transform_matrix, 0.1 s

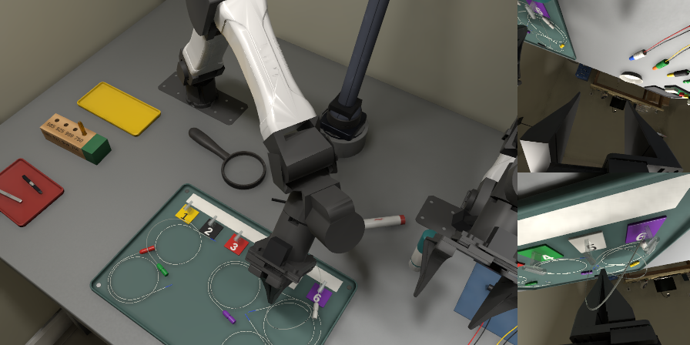R 361 82 32, 70 0 -72, 1 100 2, 0. L 279 297 128, 85 -2 -53, -7 99 -15, 75. Camera 630 250 764, -49 -35 -80, -57 82 -1
right matrix: -0.718 0.010 0.696 0.361 0.018 1.000 0.004 0.082 -0.696 0.015 -0.718 0.032; gripper: 0.000
left matrix: -0.530 -0.068 0.845 0.279 -0.164 0.986 -0.023 0.297 -0.832 -0.151 -0.534 0.128; gripper: 0.075

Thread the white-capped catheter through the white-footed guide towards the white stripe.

right matrix: -0.718 0.010 0.696 0.358 0.018 1.000 0.004 0.081 -0.695 0.015 -0.718 0.030; gripper: 0.001
left matrix: -0.530 -0.068 0.845 0.279 -0.164 0.986 -0.024 0.297 -0.832 -0.151 -0.534 0.128
